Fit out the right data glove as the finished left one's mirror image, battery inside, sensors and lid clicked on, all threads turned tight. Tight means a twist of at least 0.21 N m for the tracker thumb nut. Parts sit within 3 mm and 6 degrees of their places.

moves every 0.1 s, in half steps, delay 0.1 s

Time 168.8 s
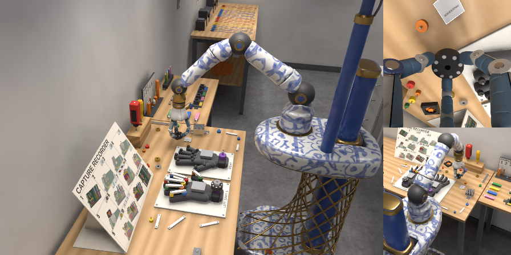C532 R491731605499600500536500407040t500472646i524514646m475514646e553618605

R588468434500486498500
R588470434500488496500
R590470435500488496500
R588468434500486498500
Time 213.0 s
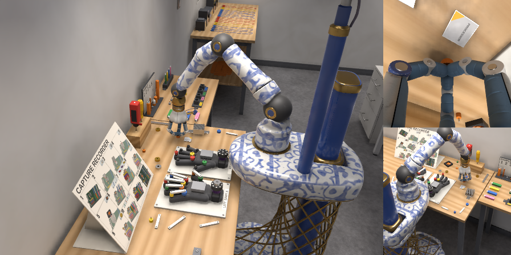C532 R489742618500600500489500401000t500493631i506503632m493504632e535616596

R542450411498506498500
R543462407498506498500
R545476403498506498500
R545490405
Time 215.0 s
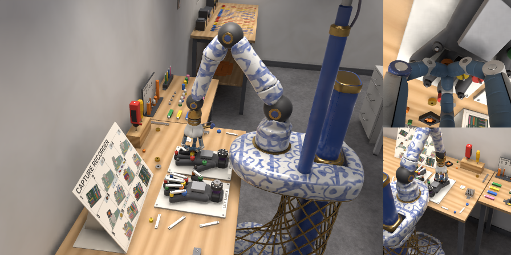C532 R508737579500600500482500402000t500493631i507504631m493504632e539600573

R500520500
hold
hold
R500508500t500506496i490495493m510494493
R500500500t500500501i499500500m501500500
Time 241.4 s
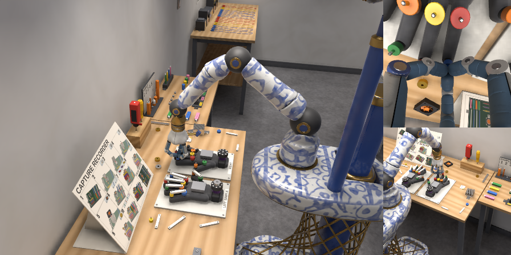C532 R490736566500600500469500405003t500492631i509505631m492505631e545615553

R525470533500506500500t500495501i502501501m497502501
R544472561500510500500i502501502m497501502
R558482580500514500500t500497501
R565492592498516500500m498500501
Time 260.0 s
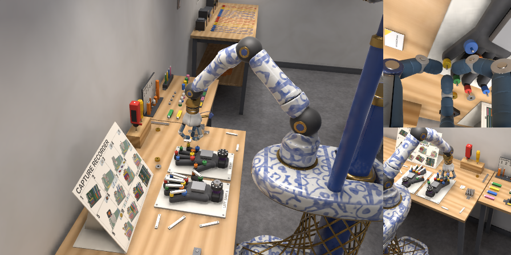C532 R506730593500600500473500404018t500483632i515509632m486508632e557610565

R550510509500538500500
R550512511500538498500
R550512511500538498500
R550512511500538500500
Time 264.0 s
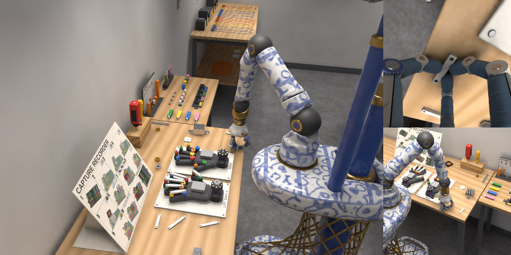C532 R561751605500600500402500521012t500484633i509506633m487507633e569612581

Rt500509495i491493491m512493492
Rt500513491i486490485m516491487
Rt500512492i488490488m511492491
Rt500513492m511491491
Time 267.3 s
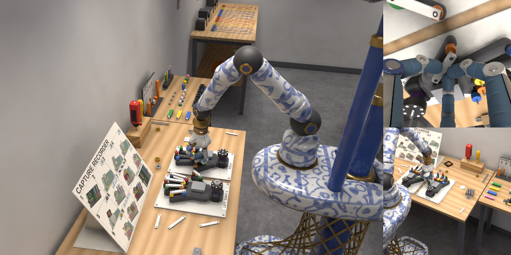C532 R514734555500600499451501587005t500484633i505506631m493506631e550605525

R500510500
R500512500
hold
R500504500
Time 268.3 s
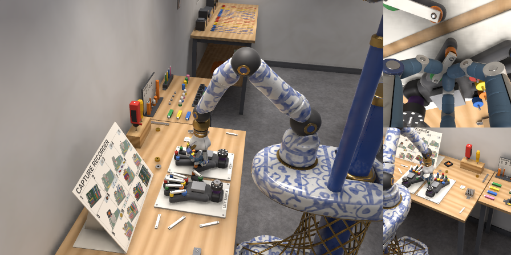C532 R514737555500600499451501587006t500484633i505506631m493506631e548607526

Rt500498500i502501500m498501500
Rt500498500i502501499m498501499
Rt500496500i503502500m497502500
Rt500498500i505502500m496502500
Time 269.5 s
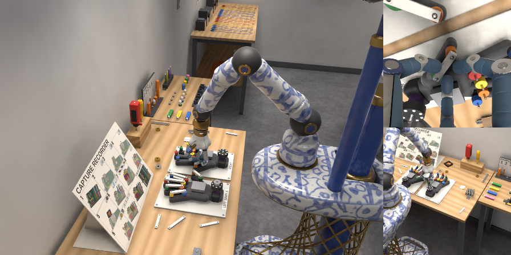C532 R514735555500600499450501586019t500482633i515509633m485509633e549605525

R501486474500468498500
R501494470500462498500
R501494466500460500500
R503494462500460500500
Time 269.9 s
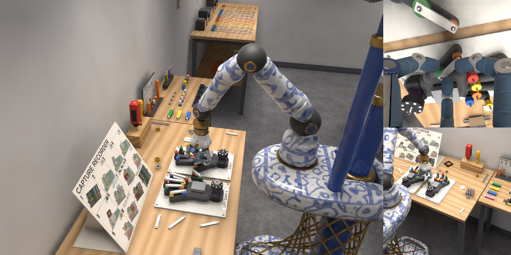C532 R515731550500600499434501575024t500480633i517510633m483510632e552602523

R503494462500460500500e511492482
R501494462500460500500e511494482
R503496460500460500500e510492488
R503496462500460498500e510492492
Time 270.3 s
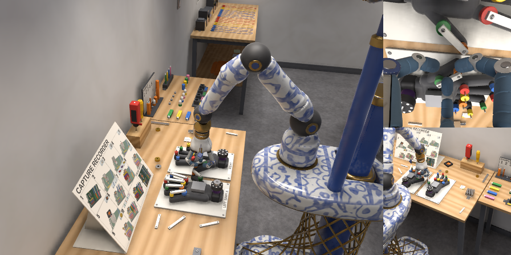C532 R515730542500600500415500553024t500480633i517510633m483510632e555600520

R503494462500460498500e510492492
R501494462500460500500e512494492
R501494462500460500500
R503496462500460500500
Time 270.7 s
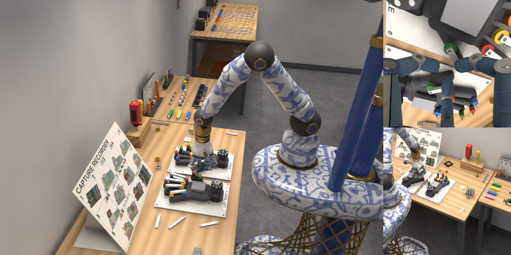C532 R516729534501600500404500526024t500480633i517510633m483510632e557599518

R503494462498460500500
R503494462498460500500
R501494464500460500500
R501496462500460498500
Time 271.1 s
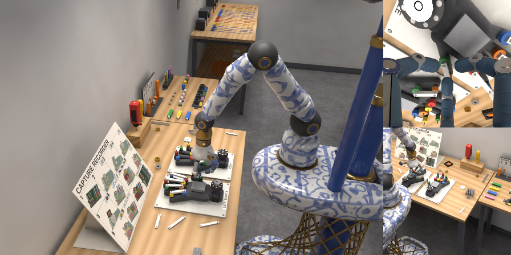C532 R516728526500600500400500497024t500480633i517510633m483510632e559597517

R503496462500460498500
R503496464500460500500
R501496466500462500500
R501498466498462500500
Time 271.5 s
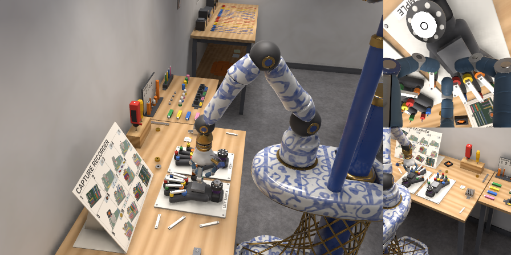C532 R517727518501600500405501469024t500480633i517510633m483510632e561597515

R501498468498460500500
R503498470500460500500
R501500472500460500500
R501502472500460500500
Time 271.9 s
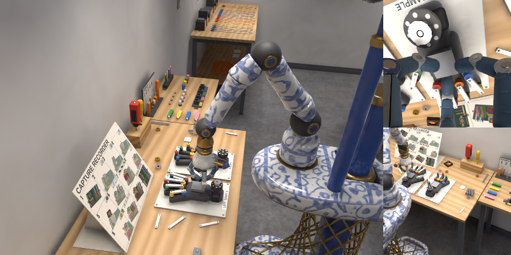C532 R517727512501600500418501443024t500480633i517510633m483510632e562596514

R501502474500460500500
R501502474500460500500
R501504474500460500500
R501506472498460500500
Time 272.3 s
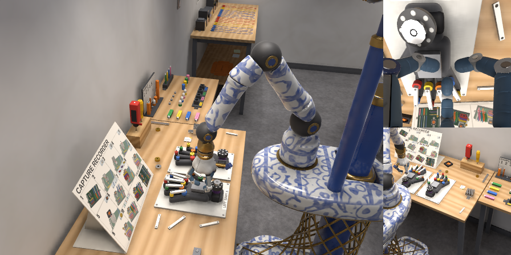C532 R518727506500600501438501422024t500480633i517510633m483510632e561597514

R503508468498460500500
R503512458500460500500
R503516446500460500500
R502522442500460500500e487518468
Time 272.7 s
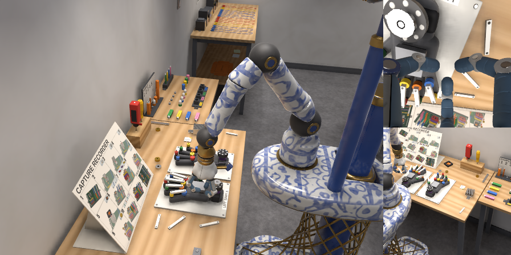C532 R518729499500600500463500407024t500480633i517510633m483510632e560598512

R505526446500460500500
R503528450500462500500
R503528454500460500500
R503530456498460500500
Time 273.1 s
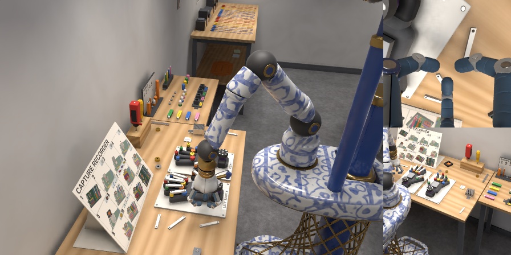C532 R519734488500600501490501400024t500480633i517510633m483510632e557602506

R503532458498460500500
R501532464500464500500
R501528470500470500500
R501516480500480500500
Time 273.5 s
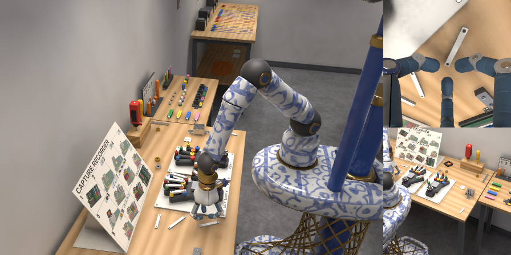C532 R519741479501600501519501402024t500480633i517510633m483510632e552608502

hold
hold
R500500502
hold
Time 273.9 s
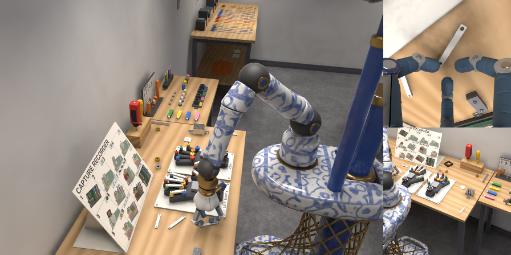C532 R519743477500600501527501404024t500480633i517510633m483510632e551610500

hold
R502508502
R502516502
R500522502
R498522500498498500500
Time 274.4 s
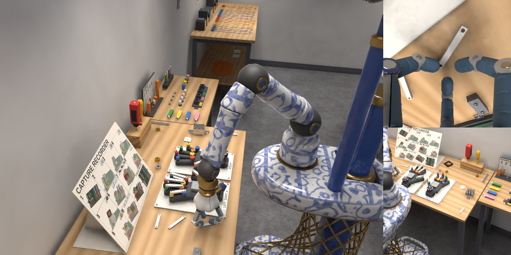C532 R519745477501600501527501404024t500480633i517510633m483510632e550611500

R500524500
R500526502t500504500i497499500m502499500
R500518500t500506500i496497500m504497500
R500510500t500506500i496497500
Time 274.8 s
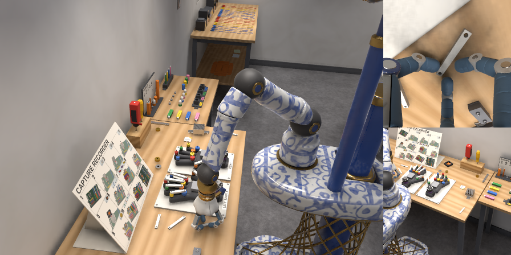C532 R519750477501600500528500404023t500481633i517510633m483510632e548615499

R500504500t500505500i496497500m504497500
R500504500t500499500i495497500m504497500
Rm504497500
Rt500499499i500499499m502498499
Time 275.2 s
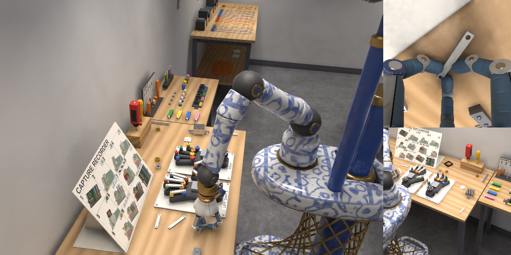C532 R519751477501600500528500404014t500485633i513508633m487508633e547616499

Rt500506497i495497496m505497496
Rt500511494i490494492m509494492
R498496502t500514491i486491488m513491488
R494482510t500512492i488491489m512491489
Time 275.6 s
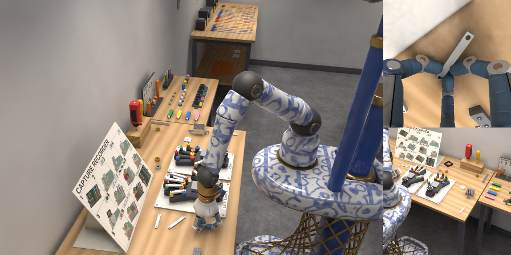C532 R519752477501600500528500404009t500485632i509507631m491507631e547616499

R489464520500502500500t500513492i490490491m509491492
R475450543500506500500t500513491i491490491
R462444565500506500500i490490490m510491491
R452442579500506500500
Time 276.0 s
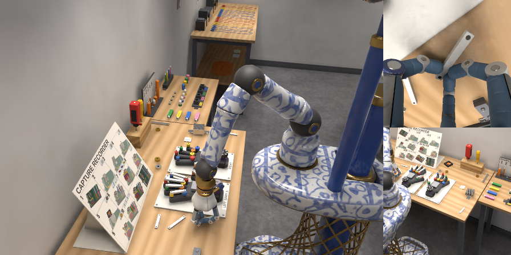C532 R516745481500600500526500404006t500485633i506507630m494507630e548611504

R450442583500508500500
R452444583500508498500e512474556
R452446587500508498500e511480552
R456452591502508500500e509484554
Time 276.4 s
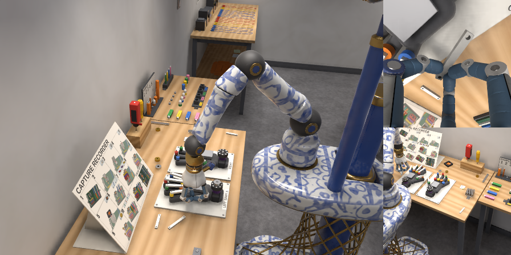C532 R506733498501600499521499402006t500485633i506507630m494507630e550605517

R461460597502508500500e507490554
R467472603500510500500
R471484607500510500500
R479496611500510500500
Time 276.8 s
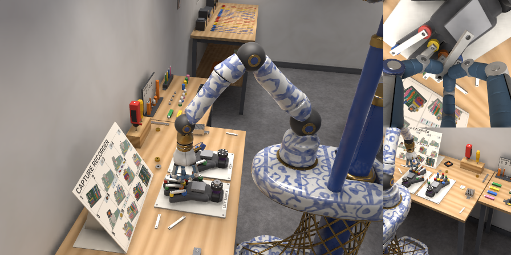C532 R498725518501600499515499401006t500485633i506507630m494507630e552603529

R485506610500510500500
R491516610500508500500
R495524610502508500500
R499526606502508500500
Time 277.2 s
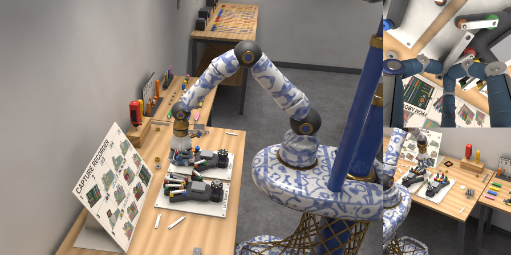C532 R494726541501600499509499400006t500485633i506507630m494507630e551605541

R501524596500508500500
R500520576500506500500
R499514552502504500500
R499506526
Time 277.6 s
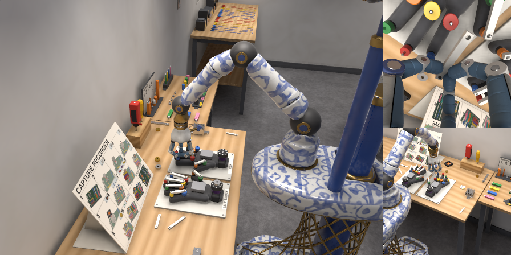C532 R494731561502600499503499400006t500485633i506507630m494507630e549610551

hold
hold
hold
hold
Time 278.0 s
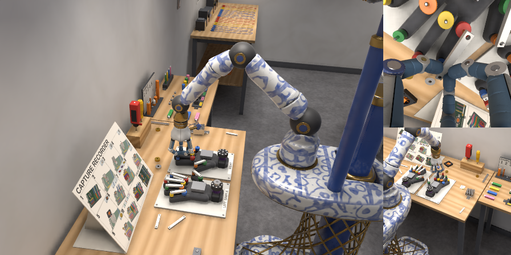C532 R494731564502600499502499400006t500485633i506507630m494507630e549611553

R502500500
R500506500498502504500
R500510500496502506500
R500510500
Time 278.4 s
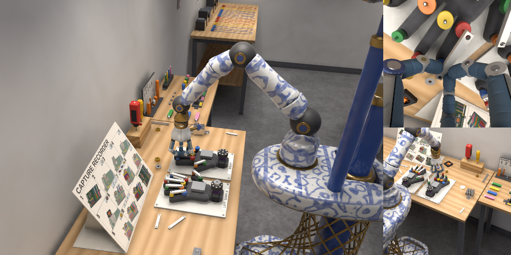C532 R494732564500600499502499400006t500485633i506507630m494507630e549611553

R500510500
R500512500
R500512500
R500512500
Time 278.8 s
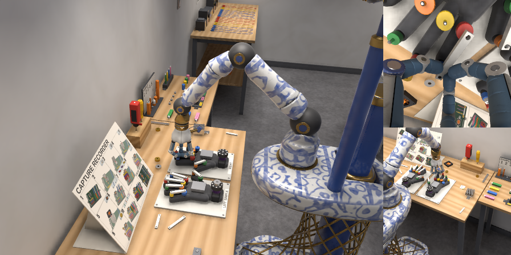C532 R494735564499600498502498400006t500485633i506507630m494507630e549612554

R500512500
R500508500
hold
hold
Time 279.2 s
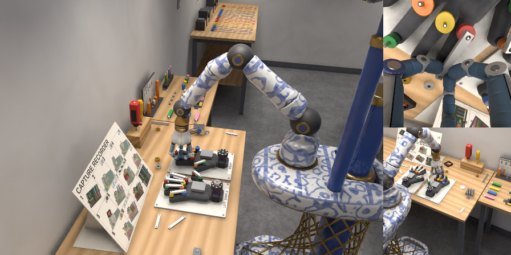C532 R494737564499600498502498400006t500485633i506507630m494507630e547614555

Rt500509495i493494494m507494495
Rt500502499i498498499m502498499
Rt500499500i501500500m499500500
Rt500498500i501501500m499501500
Rt500498500i502501500m498501500
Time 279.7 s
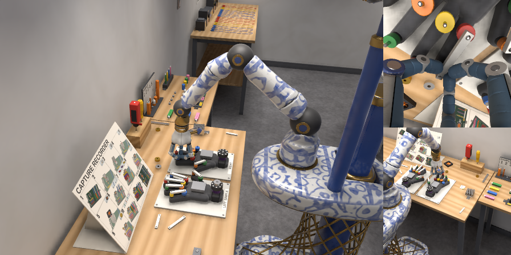C532 R494737564499600498502498400007t500485633i506507631m494507630e547614555

Rt500497500i502501500m498501500
Rm498501500
Rt500499499i504501500m497501500
Rt500501499i505501501m496500501
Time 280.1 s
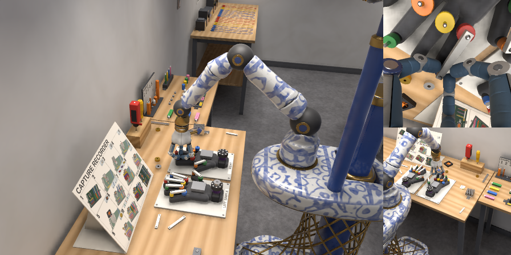C532 R494737564499600498502498400012t500481633i508508631m491509630e547614555

Rm496500502
Ri503500501m496500502
R500496500t500501500i502499501
R500488496500498500500t500498500i504501501m496501501
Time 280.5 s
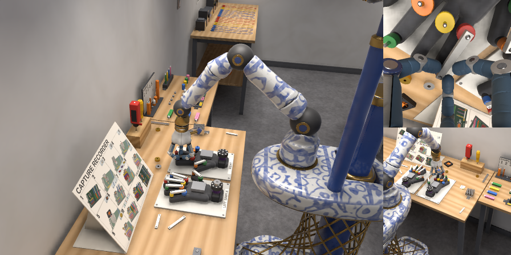C532 R494737564499600498502498400017t500482632i513509632m487509632e547614555

R500476486500496500500
R501470468500492500500
R500476440500484500500e505478462
R500482418502478500500i501500500
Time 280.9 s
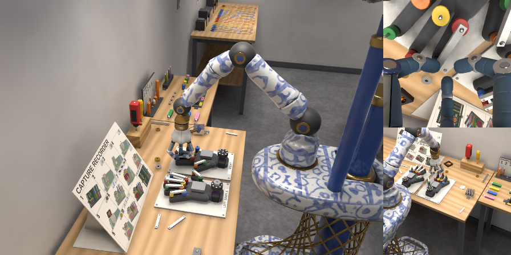C532 R494733561499600498505498400022t500481632i516510633m484510633e549611553

R499486402502474500500
R499486396500472500500
R501486394500472498500
R499486394500472498500
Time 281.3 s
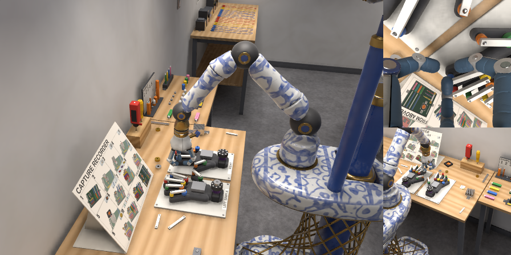C532 R494729542499600499522499403023t500480632i517510633m483510633e549607542

R499486392500472500500
R499486394500472500500
R501488394500470500500
R499494396500470500500
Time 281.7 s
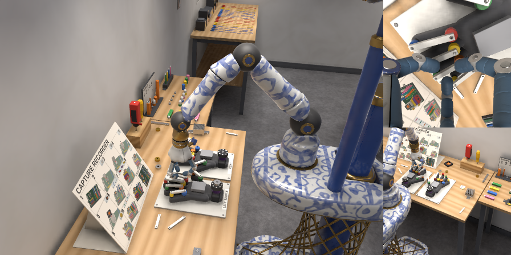C532 R494727520500600499541500409023t500480632i517510633m483510633e549605532

R499506400500472500500
R499520404500474500500
R499536406500476500500
R500548410500478500500
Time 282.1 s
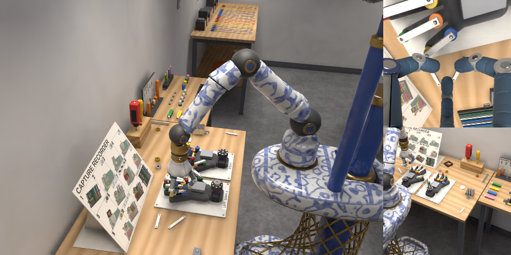C532 R494728499500600500559500419023t500480632i517510633m483510633e547608523

R500554420500478500500
R498552434500482500500
R499546460500490500500
R500536482
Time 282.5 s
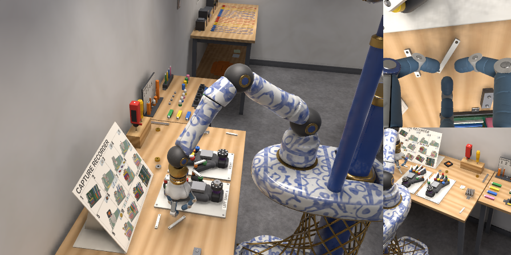C532 R494738482501600501571500429023t500480632i517510633m483510633e541617513

R502520496
hold
hold
hold
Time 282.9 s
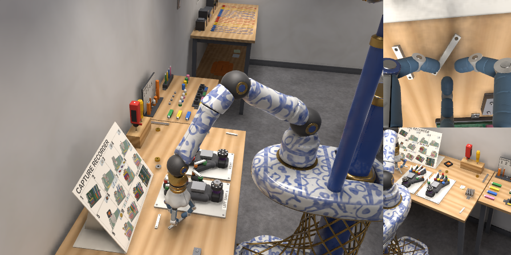C532 R494743480501600501572500430023t500480632i517510633m483510633e539621511

R500508502
R500516502
R500520502
R500520502
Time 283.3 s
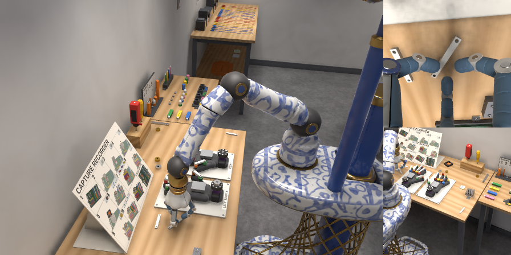C532 R494745480501600501572500430023t500480632i517510633m483510633e539622511

R502524502
R502526500t500503500i498499500m503498500
R500520500t500505500i496497500m505497500
R500510500
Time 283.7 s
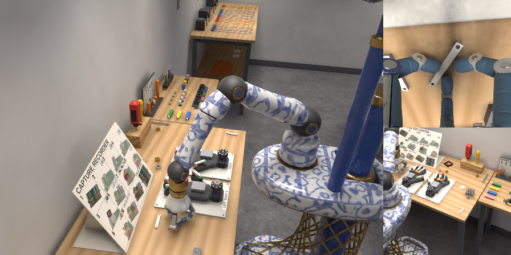C532 R494750480501600501572500430021t500482632i516510633m484509633e537625510

R500504500t500504501i496497500m505497500
R500502500t500499501i495498500m505497500
Rt500498500i495498500m505497499
Ri495497500m501499499
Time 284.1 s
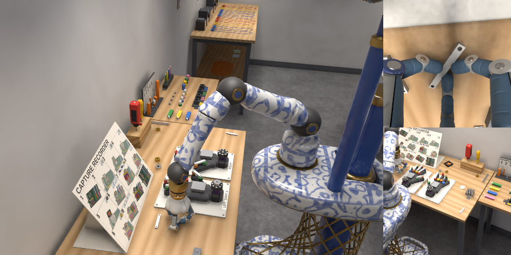C532 R494751480500600501572500430012t500484633i512507633m489507634e537626510

Ri495497499m499500499
Ri495496500
Ri495496499
Rt500503499i497497497m503498498
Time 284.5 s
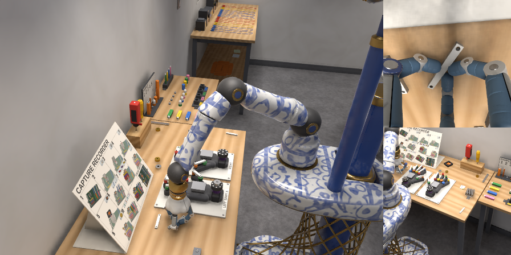C532 R494751480500600501572500430010t500482633i507505634m490506633e537626510

Rt500508496i492495492m509494494
Rt500512493i488492487m514491489
Rt500513492i487491487m514491488
Rt500513492i487490487m514491489
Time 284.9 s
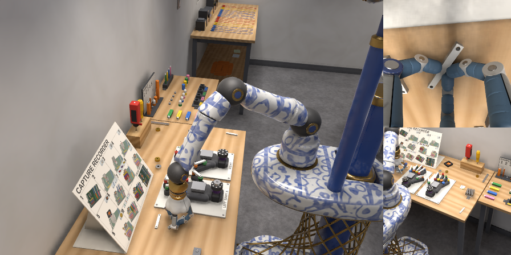C532 R494751480500600501572500430006t500483632i505505632m493505631e537626510

R500484506500502500500
R500464516500504500500e514470508
R503446534500510500500
R503436554500516500500
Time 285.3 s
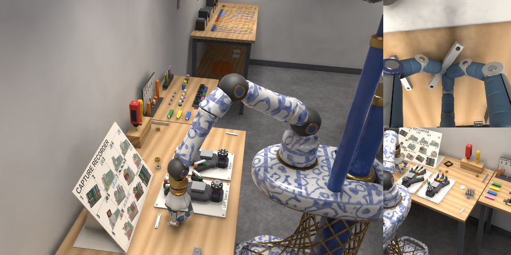C532 R494746482500600500570500429005t500484633i505505632m493505631e538624511

R502430568500520500500
R502428576498522500500
R504434584500522498500
R504446590500522498500
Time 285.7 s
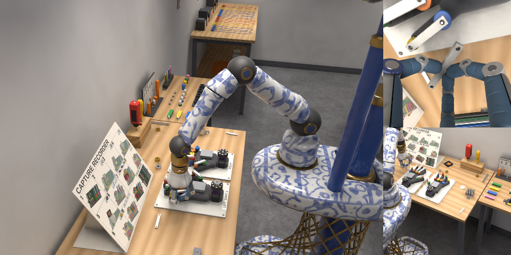C532 R495732496500600500559500419005t500484633i505505632m493505631e544612519

R504464588500524498500
R504478588500530498500
R503492594502534498500
R503500602502534498500
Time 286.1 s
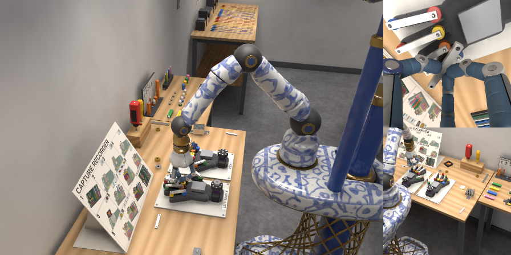C532 R495725515501600499542499409005t500484633i505505632m493505631e550605529

R505506608500534500500
R505508610500534500500
R505508608500532500500
R505508608502532498500
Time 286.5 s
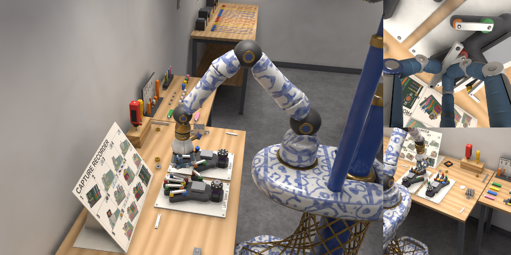C532 R496727537501600499519499402005t500484633i505505632m493505631e551604539

R505506608502534498500e501510538
R505506608500534500500e499512538
R503506602500530500500
R505508594502528500500
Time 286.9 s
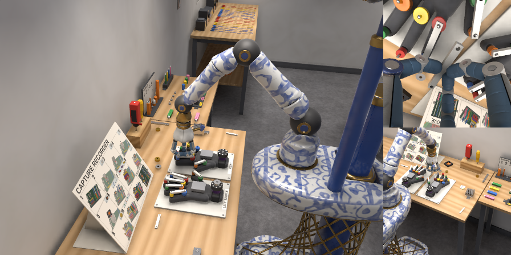C532 R497728560501600499495499400005t500484633i505505632m493505631e551606548

R502514568502520500500
R501518540502512500500
R500514516
hold
